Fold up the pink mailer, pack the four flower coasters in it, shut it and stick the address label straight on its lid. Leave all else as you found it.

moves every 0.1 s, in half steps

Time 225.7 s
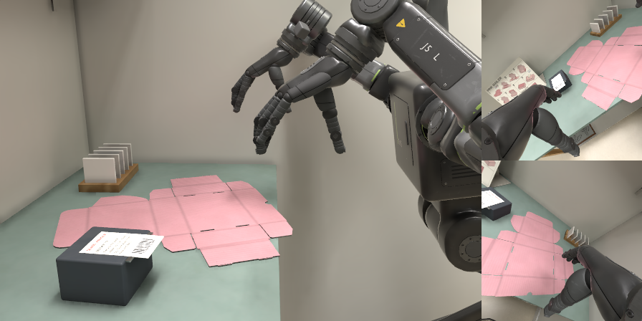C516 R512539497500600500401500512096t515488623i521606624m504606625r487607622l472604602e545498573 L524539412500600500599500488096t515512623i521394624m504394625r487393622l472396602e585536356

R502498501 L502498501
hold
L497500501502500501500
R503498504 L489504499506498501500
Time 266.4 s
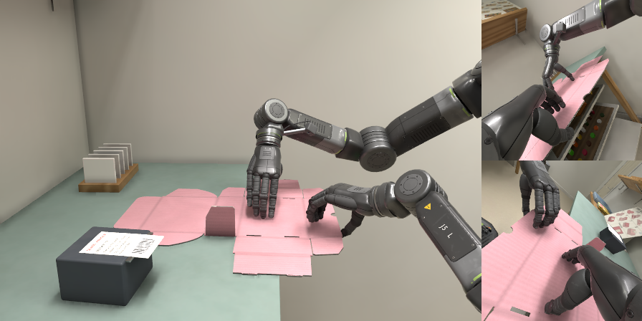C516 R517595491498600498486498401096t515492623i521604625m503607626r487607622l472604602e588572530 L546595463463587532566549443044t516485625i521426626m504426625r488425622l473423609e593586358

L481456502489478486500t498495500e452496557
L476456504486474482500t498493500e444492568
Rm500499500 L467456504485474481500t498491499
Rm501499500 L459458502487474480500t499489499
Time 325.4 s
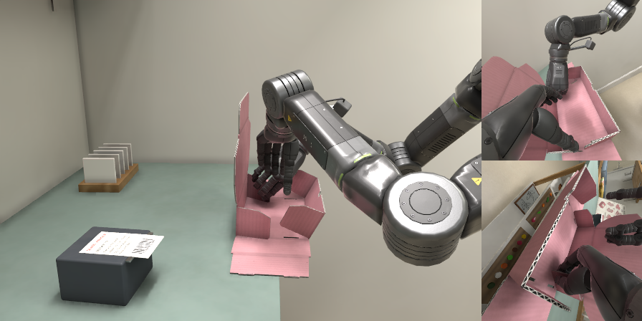C516 R515593502445577532464514408000t515542624i520554626m506551624r488548619l472551609e609585539 L523570462498600507508508401092t515507625i521400625m504400625r487399622l472400605e560556375

L542492434530476508500
L542502438528478511500
L540508442527478513500
L542518442527478513500
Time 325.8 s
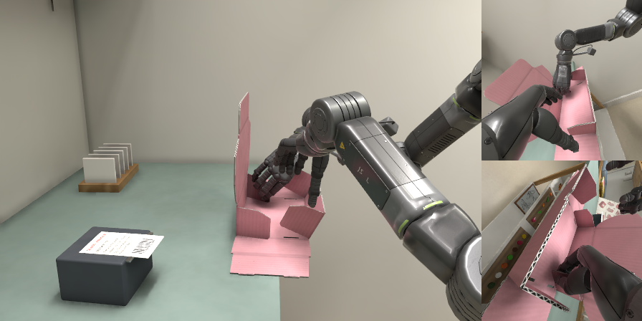C516 R515593502445577533464514408000t515542624i520554626m506551624r488548619l472551609e609585539 L532569449486595527523530407092t515507625i521400625m504400625r487399622l472400605e575567354

L541524444526478515500
L538530450526478515500
L539538452526478515500
L538544454525478517500
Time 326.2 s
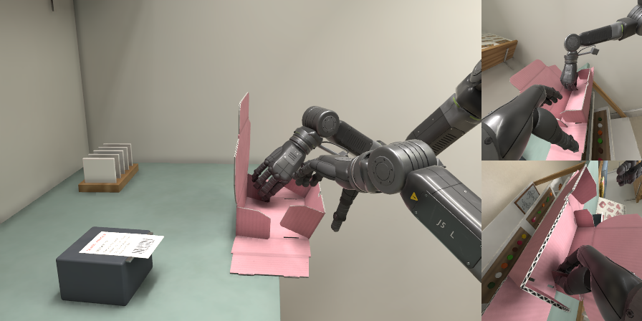C516 R515593502445577533464514408000t515542624i520554626m506551624r488548619l472551609e609585539 L540575438469585542533551420092t515507625i521400625m504400625r487399622l472400605e600573337

L537550456525476517500
L535556460523476516500
L535564460522474513500
L534572459522472511500
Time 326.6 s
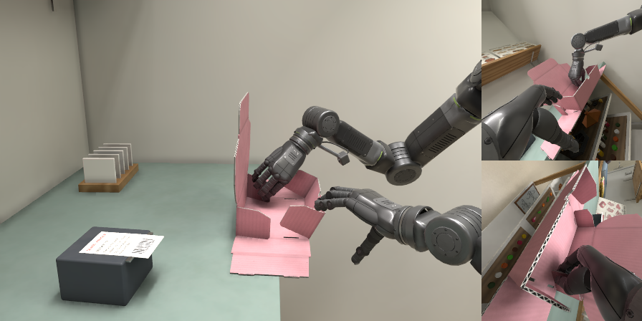C516 R515593502445577533464514408000t515542624i520554626m506551624r488548619l472551609e609585539 L548585429451572549538569438092t515507625i521400625m504400625r487399622l472400605e629576331

L534584459519468507500
L526586461513466500500
L511582468507466490500
L486540487501468480500
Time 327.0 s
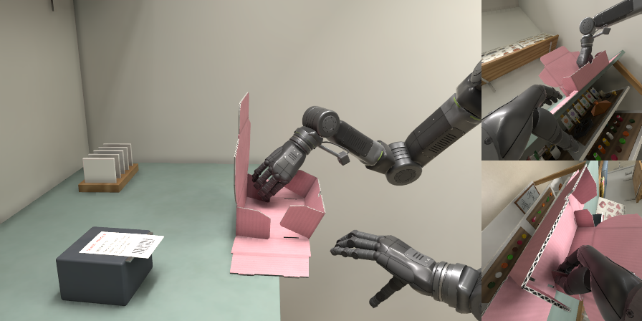C516 R515593502445577533464514408000t515542624i520554626m506551624r488548619l472551609e609585539 L553602420439566544551575457092t515507625i521400625m504400625r487399622l472400605e655582341

L462484508494472475500
L467468513494482479500e512562622
L486484506e501526556
L496498500e500506513
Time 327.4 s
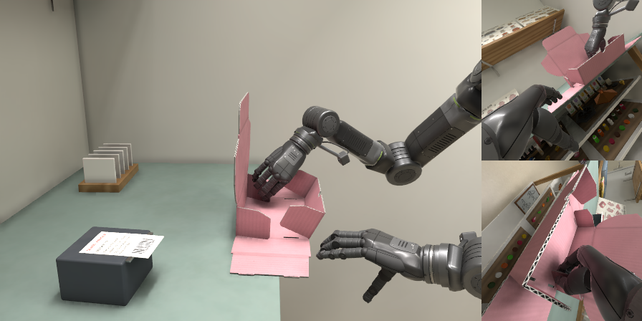C516 R515593502445577533464514408000t515542624i520554626m506551624r488548619l472551609e609585539 L548600421443575534565566464092t515507625i521400625m504400625r487399622l472400605e660594363

L498502499498500499500e499500502
hold
hold
hold
hold
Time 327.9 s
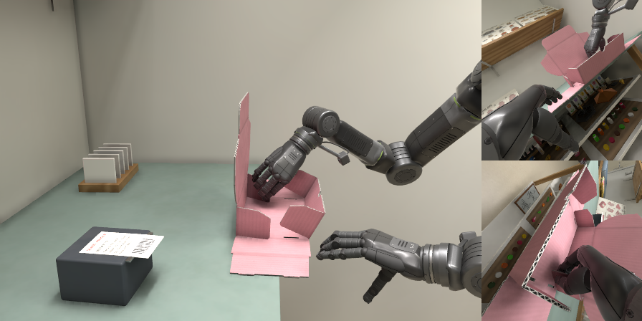C516 R515593502445577533464514408000t515542624i520554626m506551624r488548619l472551609e609585539 L548600421443575533566566463092t515507625i521400625m504400625r487399622l472400605e660594363

L497500501
L496502500
hold
hold
hold
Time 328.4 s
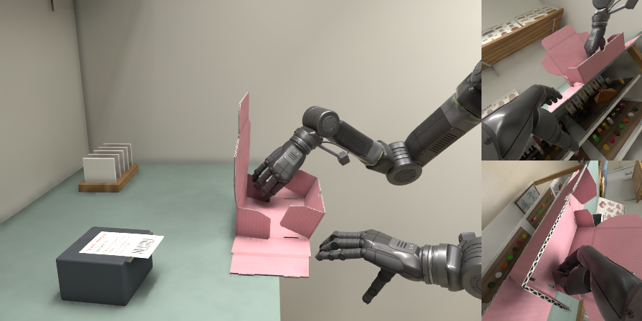C516 R515593502445577533464514408000t515542624i520554626m506551624r488548619l472551609e609585539 L548600421443575533566566463092t515507625i521400625m504400625r487399622l472400605e659594363

Le505504513
Le511508532
Le514510545
Le514510549
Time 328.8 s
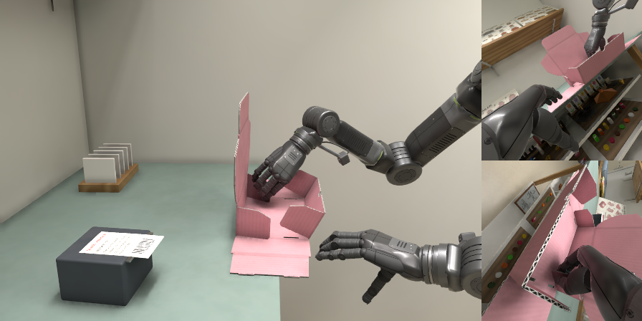C516 R515593502445577533464514408000t515542624i520554626m506551624r488548619l472551609e609585539 L548600421443575533566566463092t515507625i521400625m504400625r487399622l472400605e661595369

Le509508536
hold
hold
hold
L496498503
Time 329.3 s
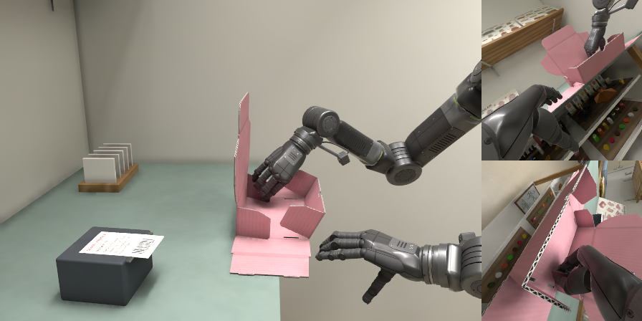C516 R515593502445577533464514408000t515542624i520554626m506551624r488548619l472551609e609585539 L548600421443575533566566463092t515507625i521400625m504400625r487399622l472400605e662596374

L497496505501500503500e497498492
L498496508e497496487
Le499498493
hold
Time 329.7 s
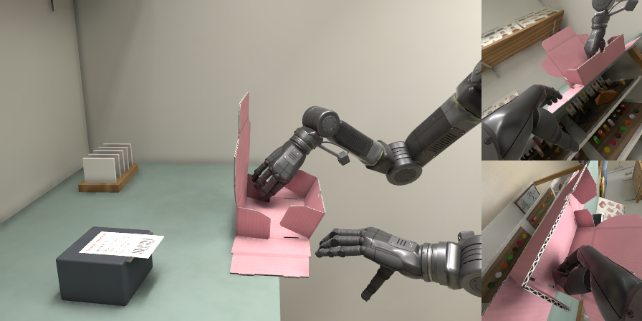C516 R515593502445577533464514408000t515542624i520554626m506551624r488548619l472551609e609585539 L548599422442574533565567463092t515507625i521400625m504400625r487399622l472400605e662596372

hold
L498536495504492511500
L501572489508482520500
L503588486511476523500
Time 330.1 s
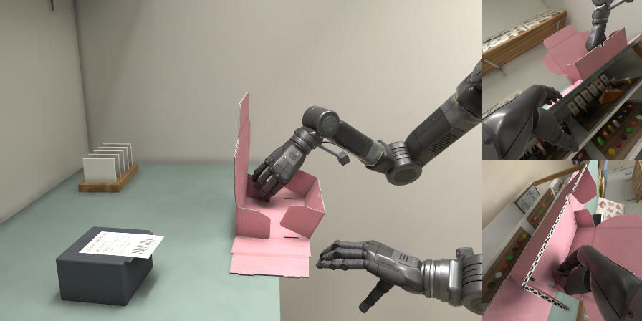C516 R515593502445577533464514408000t515542624i520554626m506551624r488548619l472551609e609585539 L547607421435569532562573469092t515507625i521400625m504400625r487399622l472400605e665594370

L496584485509478522500
L470570488507486517500
L441544493504496511500
L428522501502500505500
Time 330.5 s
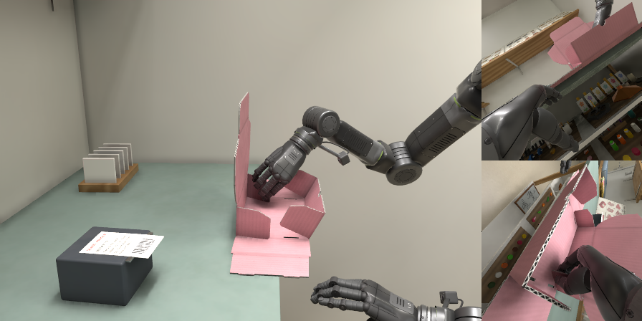C516 R515593502445577533464514408000t515542624i520554626m506551624r488548619l472551609e609585539 L541621418423558528554582480092t515507625i521400625m504400625r487399622l472400605e657595363

Rt505537478i499475487 L433502505t500499500i500501500m500501500r500501500l500501501
L459466507t500497501i500503501
L484432505498502499500t500499500i500503500m500502500
L497416505498506499500m500501500r500502500l500501501
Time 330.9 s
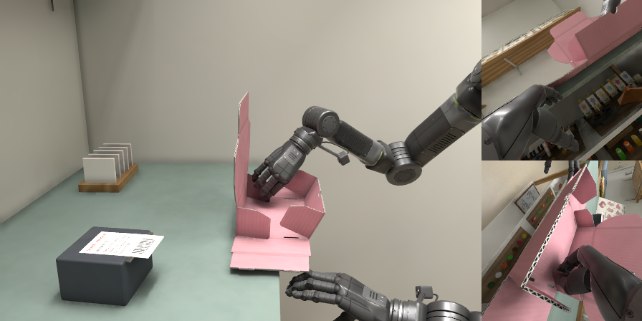C516 R515593502445577533464514408000t515541624i520554626m506551624r488548619l472551609e609585539 L532615419423557528553582479088t515505625i521402626m504401625r487400622l472401605e651598367

L497414505499510497500t500496501i500503500m500501500r500504500l500502501
L497418512497510492500t500494501i500503501m500501500
L498416521495510488500t500493501i500503501m500501500
L501416534494506486500e486522591
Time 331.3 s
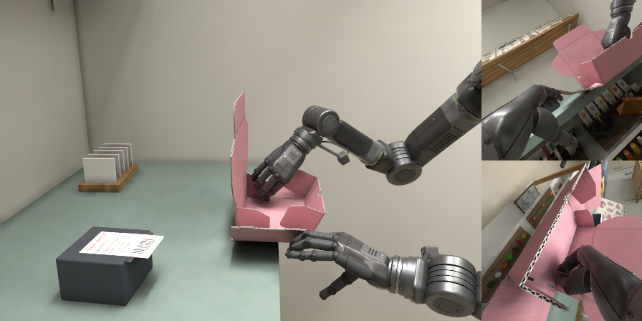C516 R514592502445577533464514408000t515541624i520554626m506551624r488549619l472551609e609584539 L532599421427561532555579475081t516501626i521405626m504403626r488404622l472404607e651600375

L502420541491502482500t499500500r500502500l500501500e466520583
L500430545489502477500t499500500m500501500e438516554
L499440547486506473500t500501500r500503500l500501500e411512527
L499448548485508471500t500499500i500500499e388506514
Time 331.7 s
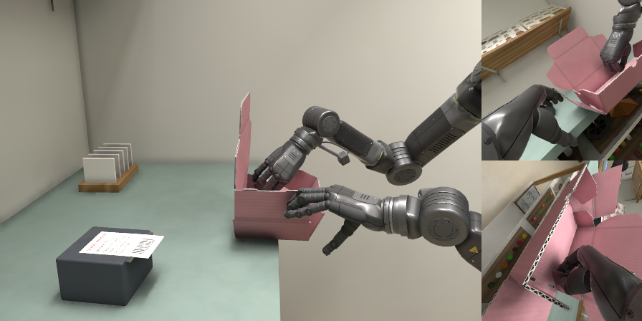C516 R515593502445577533464514408000t515542624i521554626m506551624r488549619l472551609e609585539 L533581431440575529567566466078t515499626i521407626m504404626r488406622l473408608e639604388

L498454550485508471500t500499500e371498504
L497460556485508471500i501499500e360484498
L495470555485508472500t500498500i502498500m500501500e364474500
L496486536487508480500i502499500e415478501
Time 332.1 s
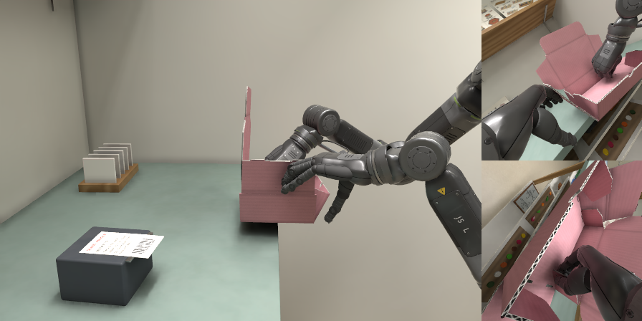C516 R515592502444576533464513408000t515540624i520554626m506549624r488548619l472551609e609584539 L533572441458588524577548458075t515497626i519409626m504404626r488407622l473409608e611601388

Rt506540477i499476488 Le464490500
L497504510
Lm500501500
hold
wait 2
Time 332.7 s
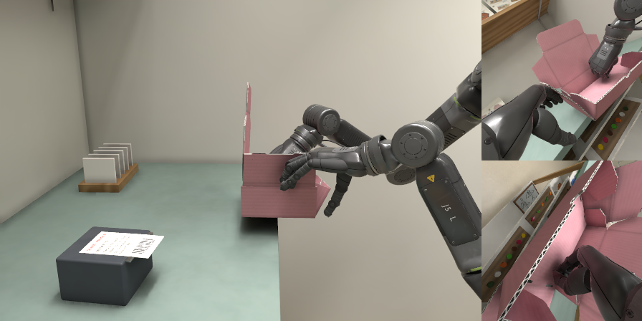C516 R515592503444576533464513408000t515540624i520554626m506549624r488548619l472551609e609584539 L533572442461589523578545456073t515496626i519411626m504406626r488407622l473408608e607600388

hold
hold
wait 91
L507508472496498498500e503498453
L515514438496494498500e518496418
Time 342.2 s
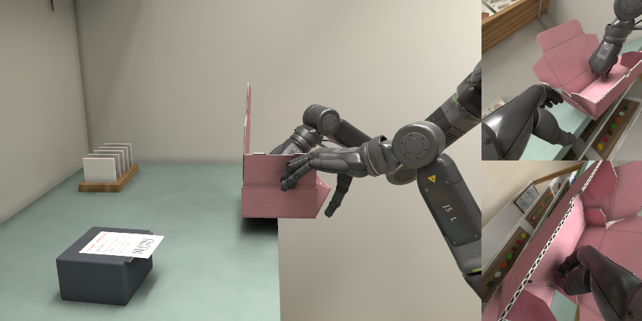C516 R515592503445577533464513408000t515540624i520554626m506549624r488548619l472551609e609584539 L534572440461590522578544457073t515496626i520411626m504406626r488407622l473407608e607600385

L514518422498496499500
L507524421500498500500
L501534425
L496544427498500499500
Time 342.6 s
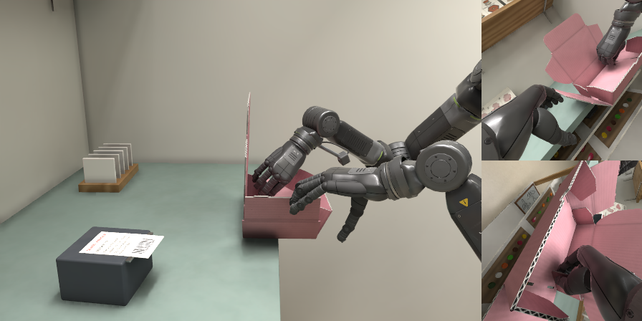C516 R515593502445577533464514408000t515541624i520554626m506551624r488548619l472551609e609585539 L536577423461590521580545459073t515496626i521409626m504406626r488407622l473407608e618599368

Rt506538478m499490495 L495548428
L496546440t500501499r500498500l499497499
L499520488t500507499i500496500
L501490538t500503500i500499500m500501500
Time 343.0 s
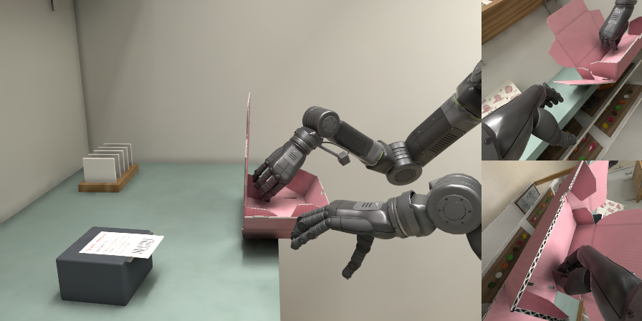C516 R515593502445577533464514408000t515541624i520554626m503550624r488548619l472551609e609585539 L536585412461590520580544458075t515498626i521408626m504406626r488406622l472405607e628597359

L500466563t500504499i500497500m500499500
L500458563i500499499
L501458561t500501499
L501464561i500499499
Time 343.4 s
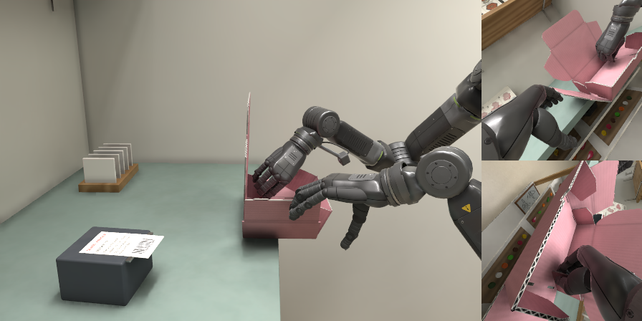C516 R515593502445577533464514408000t515541624i520554626m503550624r488548619l472551609e609585539 L536578423461590520580544459080t515501625i521406626m504405626r488405622l472404607e617599369

L501472565i500498500
L502478568e457500552
L501484570e452490530
L501490565i501500500e450484511
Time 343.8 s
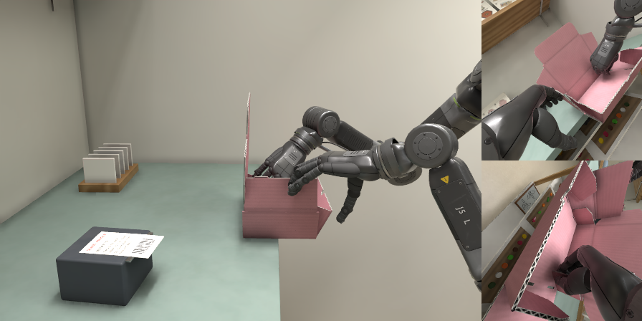C516 R515593502445577533464514408000t515541624i520554626m503550624r488548619l472551609e609585539 L537572440461590520580544459081t515501625i520405625m504405626r488405622l472404607e606599380

L500494540e467488504
L499498515e489496499
Rt506538478m502490494
hold
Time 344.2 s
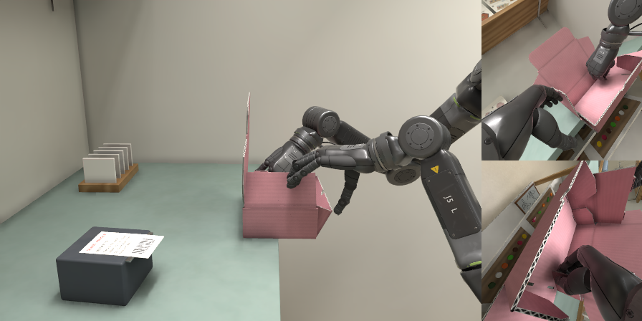C516 R515593502445577533464514408000t515541624i520554626m503550624r488548619l472551609e609585539 L537572445461590520580544459081t515501625i520406625m504405626r488405622l472404607e602597380

R499518502 L500502504t500503500i502495500m500497500r500496500l500497499
R499522502 L502506528496500494500t500504500i502494500m500496500e471490510
R499528502 L503512553494498486500i502494500e440476517
R499528502 L500520563492498485500i502495499l500498499e436470517
